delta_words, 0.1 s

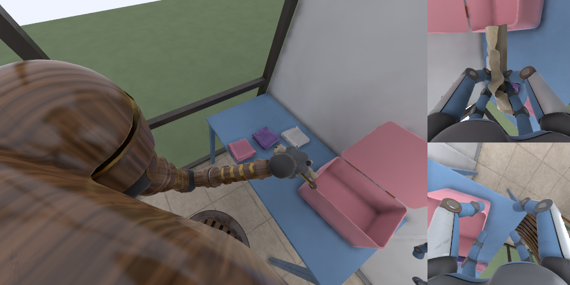R 678 617 -103, 0 100 0, -98 0 -17, 90, tips 0 -55 179, 54 0 179, 0 54 179, -54 0 179. L 386 656 309, 60 70 39, -3 51 -86, 14, tips 0 18 176, 17 -2 176, 3 -16 176, -18 4 176. Base. Head 35 58. Camera 1686, 0 85 53, 100 0 0

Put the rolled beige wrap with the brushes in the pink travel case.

R right 0 tipaway 0 close 1t500500500i500500500m500500500r500500500 L away 1 tipaway 0 close 14t500494497i491503495m498509495r510496495 B507497496 E500500
